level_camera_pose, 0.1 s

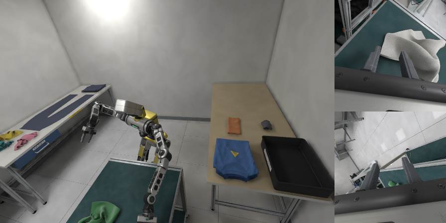R -824 846 998, -43 71 -56, 43 71 56, 50. L -259 1044 335, -14 51 -85, -97 -23 2, 42. Base. Camera 1913, -7 54 84, 99 13 0
R294712500457571444543571556050 L435761334486551415403477502042 B500500500

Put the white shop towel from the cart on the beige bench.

L435763332487550415401488508042
